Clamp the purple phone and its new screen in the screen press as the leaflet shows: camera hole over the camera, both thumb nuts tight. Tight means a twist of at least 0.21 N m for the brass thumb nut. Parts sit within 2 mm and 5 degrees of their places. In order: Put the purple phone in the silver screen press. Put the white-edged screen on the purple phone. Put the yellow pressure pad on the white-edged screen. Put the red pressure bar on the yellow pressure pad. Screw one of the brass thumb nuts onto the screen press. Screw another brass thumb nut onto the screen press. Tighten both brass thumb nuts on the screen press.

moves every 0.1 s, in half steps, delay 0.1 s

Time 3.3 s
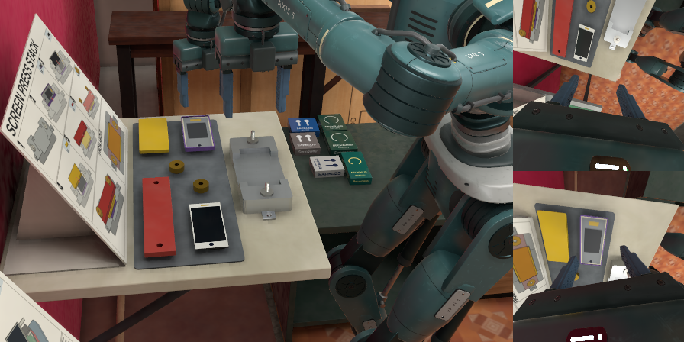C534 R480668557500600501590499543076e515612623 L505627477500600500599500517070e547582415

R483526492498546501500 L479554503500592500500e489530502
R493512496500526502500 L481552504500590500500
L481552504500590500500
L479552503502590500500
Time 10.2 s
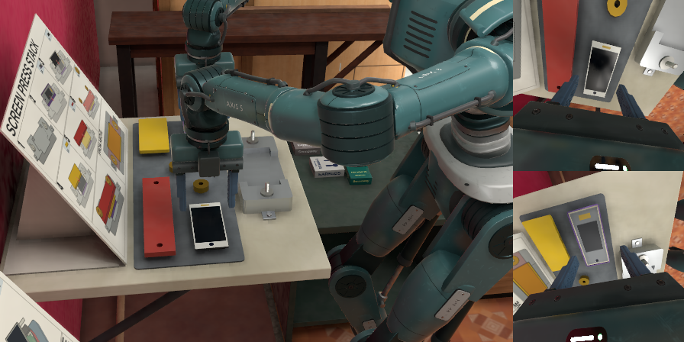C534 R481673552501600501599499517076e513616617 L487673480500600499599500516070e535600425

R489502514
R497500505500500502500
hold
hold
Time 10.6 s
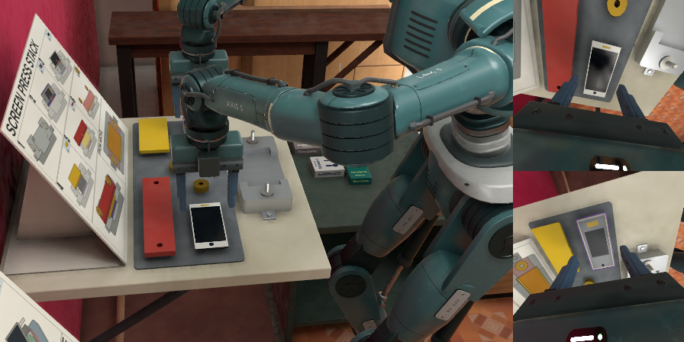C534 R479673554500600500599500517076e514616620 L487673480500600499599500516070e535600425

R500516500 L501514504
R500532500 L501530506
R498544500 L501542504502500500500
R498546500 L500544502
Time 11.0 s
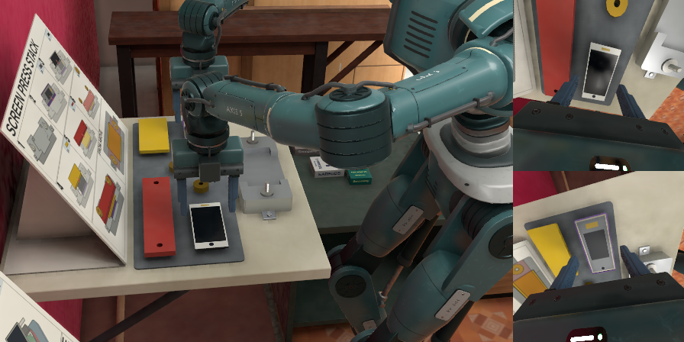C534 R479677554500600500599500517076e514617619 L487677481500600499599500516070e535601426

R500538500 L500538500
R500526500502500500500 L500526502
R500512500 L500512502
hold
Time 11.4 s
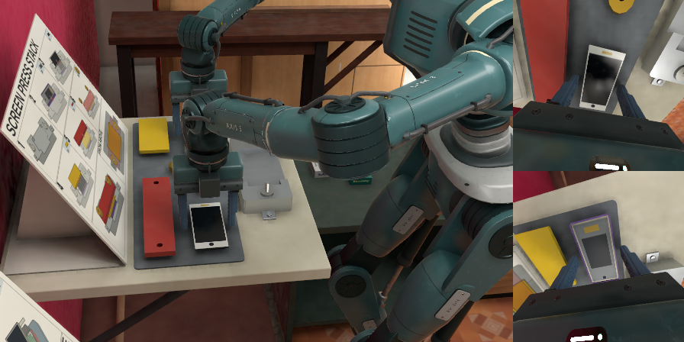C534 R479684554500600501599500517076e515620618 L487684481500600500599500516070e535605426

L500500500
hold
R500500500500500500474
hold
hold
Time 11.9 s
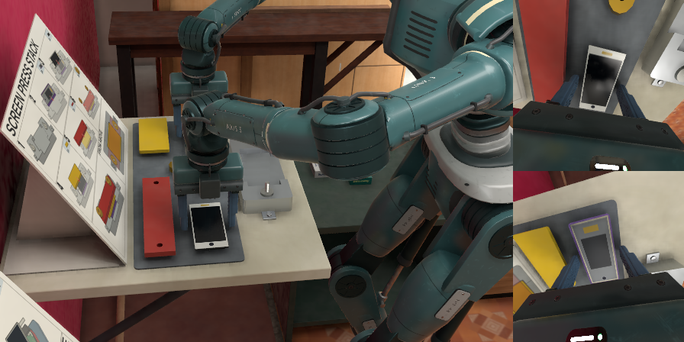C534 R479685554500600501599500517068e515620618 L487684481500600500599500516070e535606426

hold
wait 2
R500498500
R500484500
R502464499500500498500
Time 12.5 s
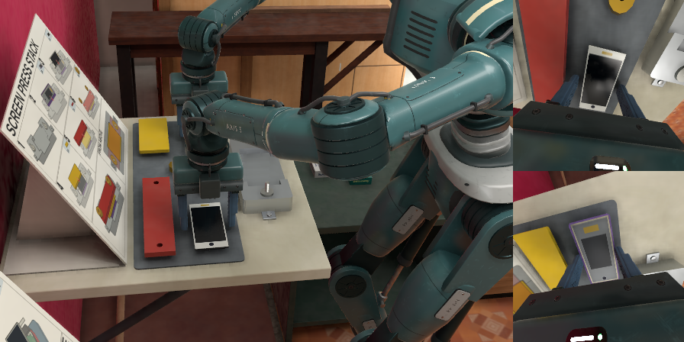C534 R479685554500600501599500517059e515620618 L487684481500600500599500516070e535606426

R514442485
R531432466503500497500
R555448443503500497500
R569474426503500497500
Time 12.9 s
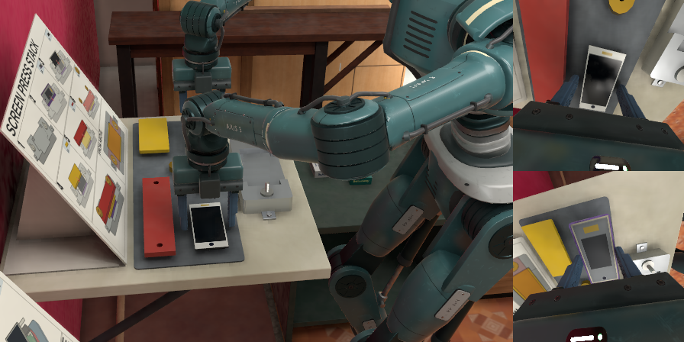C534 R482674551501600502599498517059e513617617 L487684481500600500599500516070e535606426

R577494418503500497500
R577500418503500497500
R576502422503500495500
R571504426
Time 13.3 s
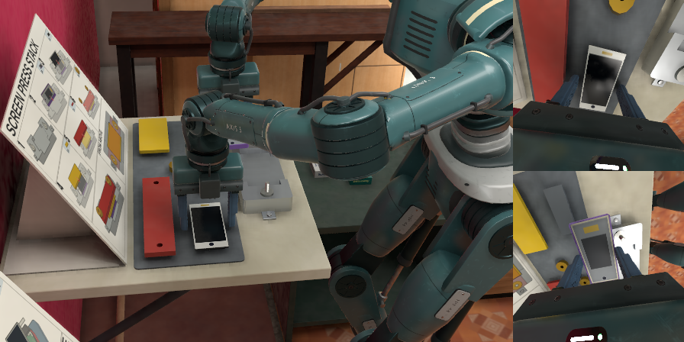C534 R497671535503600504598496517059e509618606 L487684481500600500599500516070e535606426

R558512440503502497500
R544522455503502497500
R524526475
R508524492501500496500
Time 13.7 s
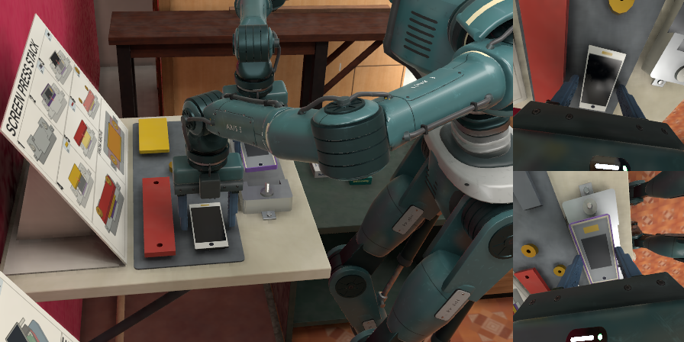C534 R509673522506600506598493516059e508621593 L487684481500600500599500516070e535606426

R500514500
hold
hold
R500500500
R500504500
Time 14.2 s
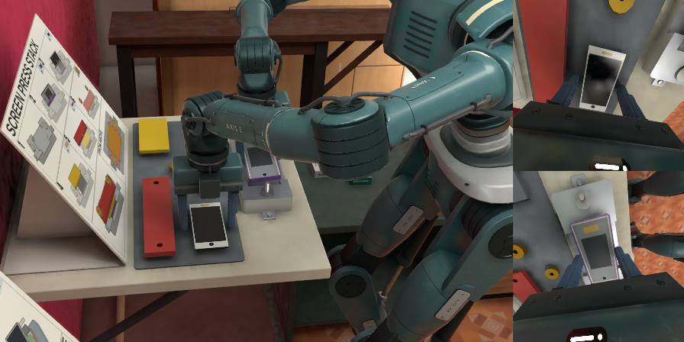C534 R510677521508599507598491516059e508622592 L487684481500600500599500516070e535606426

R500508500
R498508500
R498508500
R500506498
